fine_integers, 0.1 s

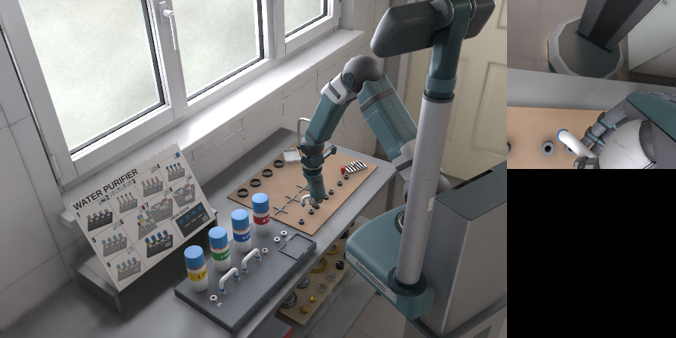R 519 13 100, 57 -18 -80, -76 24 -60, 8, tips 15 36 124, 22 59 125, 4 59 125. Base. Camera -571 822 1166, 72 -39 -57, -51 -86 -6
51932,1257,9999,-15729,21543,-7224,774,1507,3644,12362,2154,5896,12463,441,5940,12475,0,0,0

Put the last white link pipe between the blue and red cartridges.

50219,6132,10490,-17034,20202,-6774,0,1607,4826,11933,2100,5185,12210,452,5624,12342,6,0,-3
